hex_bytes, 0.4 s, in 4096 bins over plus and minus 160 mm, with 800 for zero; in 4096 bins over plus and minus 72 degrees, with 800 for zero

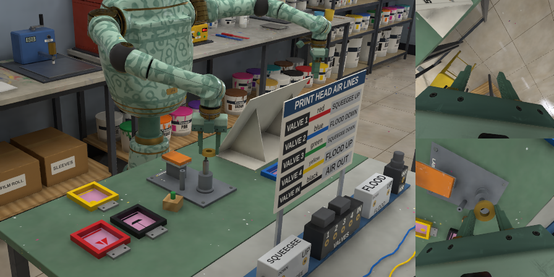R 24 675 1491, 1 100 0, 100 -1 -7, 42. L 494 599 2180, 0 100 0, 4 0 100, 59. Base. Camera 830, 1 39 92, 100 -3 0

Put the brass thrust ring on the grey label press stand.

7EF7988B1800800800AC380080080080080080077B800800800
